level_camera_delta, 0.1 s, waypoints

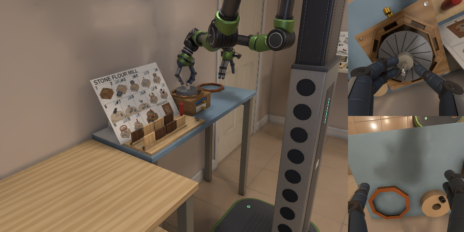R 309 425 1674, 0 100 -1, -62 -1 -79, 126, tips 0 -75 145, 12 75 146, -12 74 146. L 52 412 1490, 3 100 2, -92 3 -38, 28, tips 0 24 145, 12 -21 147, -12 -21 147. Base. Camera 1387, -1 38 92, 100 3 0

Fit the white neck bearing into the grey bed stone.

R500500500501499500500t500499500i500500500m500500500 L500503500500500501482t500490500i500509500m500509500 B499500500
